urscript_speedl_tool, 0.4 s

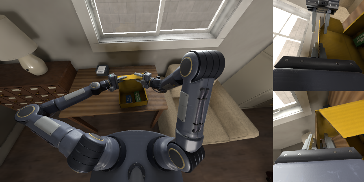R -2 507 497, -79 19 58, 4 96 -26, 36. L -85 506 483, 82 13 56, 5 96 -29, 2. Base. Head 0 54. Camera 1505, 0 81 58, 100 0 0

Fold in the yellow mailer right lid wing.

speedl(in_tool([0.000, -0.001, -0.002, 0.00, 0.00, 0.00]), a=5) # right
rq_move(254) # right
speedl(in_tool([0.001, 0.000, 0.001, -0.01, -0.01, 0.00]), a=5) # left
rq_move(222) # left
set_base([0.000, 0.000, 0.000])
set_head([0.00, 0.00])
